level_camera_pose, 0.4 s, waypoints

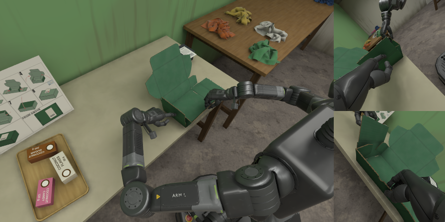R 311 811 668, -10 99 5, -91 -11 40, 0, tips 17 42 124, 21 56 126, 2 50 124, -12 45 120, -27 50 109. L 42 804 524, 16 98 14, -72 22 -66, 0, tips 38 -83 86, 33 -136 104, 5 -41 64, -10 -38 58, -21 -38 55. Base. Camera 1644, 8 79 61, 100 -10 0
R578703417490599505409489540000t500500500i500500500m500500500r500500500l500500500 L511701381516598514428522434000t500500500i500500500m500500500r500500500l500500500 B500500500

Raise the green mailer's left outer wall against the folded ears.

R578705417492600504409491540000t505539476i498476488m502491495r500498499l499501500 L510701381516598514428522434000i483487484r500501501
